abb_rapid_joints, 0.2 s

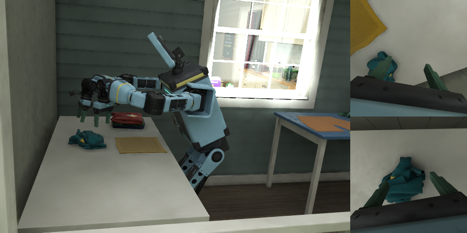R joints 117 4 -89 49 83 -79 32, 686 -42 956, 24 6 -97, 22 -98 -1, 100. L joints 120 40 -84 89 92 -94 6, 568 223 1003, 6 -5 -100, 68 73 0, 80. Torso joints 413. Base. Camera 639 1944 1514, -26 -93 -26, -97 25 8
T_ROB_R: MoveAbsJ [116.7,4.5,-88.9,48.7,82.7,-79.0,32.4], vmax, fine, tool0;
T_ROB_R: g_MoveTo 99.6;
T_ROB_L: MoveAbsJ [119.7,40.2,-84.4,89.0,92.2,-93.6,6.2], vmax, fine, tool0;
T_ROB_L: g_MoveTo 79.5;
Set_torso [413.1];
Set_base [0.0,0.0,0.0];

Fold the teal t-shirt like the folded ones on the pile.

T_ROB_R: MoveAbsJ [116.1,2.8,-89.0,46.0,81.4,-77.0,32.2], vmax, fine, tool0;
T_ROB_L: MoveAbsJ [119.5,40.9,-84.2,88.8,92.1,-93.6,3.7], vmax, fine, tool0;
Set_base [0.1,-0.1,0.0];
